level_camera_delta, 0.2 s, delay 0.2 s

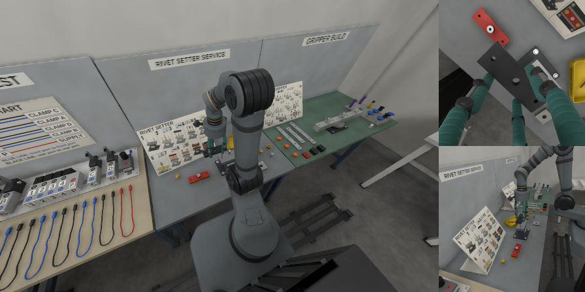R -21 591 481, -1 100 0, -41 0 91, 60. Camera 823, 0 75 66, 100 0 0

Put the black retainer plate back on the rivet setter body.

R573487547501500500490
